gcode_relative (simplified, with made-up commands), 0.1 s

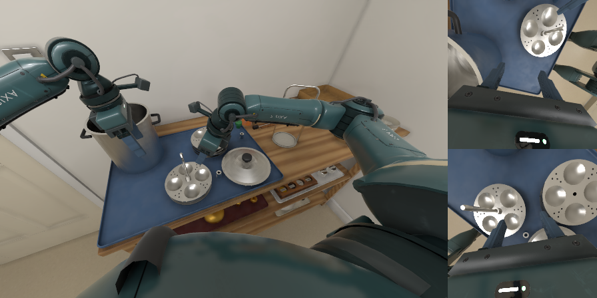R 451 -97 121, 30 30 -90, 78 -62 5, 70. L 475 76 200, 0 -14 -99, -100 -8 1, 70. Base. Camera 105 -30 478, 66 -26 -70, -37 -93 0

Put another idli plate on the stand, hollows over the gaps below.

T1 G91 G1 X12.1 Y-10.6 Z1.3 A-1.0 B0.6 C4.1 S70.2
T2 G91 G1 X7.5 Y-12.0 Z-6.3 A-0.1 B-0.2 C0.9 S69.8
